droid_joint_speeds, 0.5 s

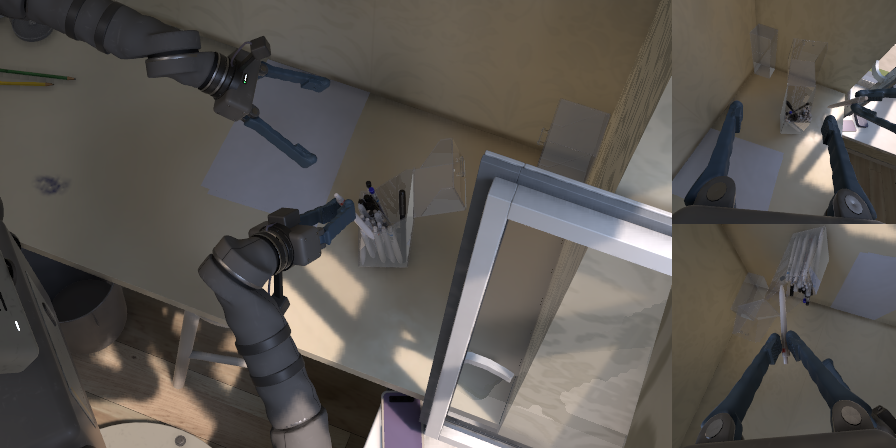R joints 51 9 -59 121 48 -115 53, 548 89 291, 78 33 -53, -59 64 -48, 8. L joints 98 75 -102 125 -125 39 20, 573 245 299, 69 -45 -57, -54 -84 0, 124. Camera 225 -593 1805, 18 40 -90, 91 -42 0

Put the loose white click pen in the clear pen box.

[-0.07, -0.37, 0.31, -0.40, -0.16, -0.09, 0.67, 0.96, 0.00, 0.00, 0.00, 0.00, 0.00, 0.00, 0.00, 0.00]
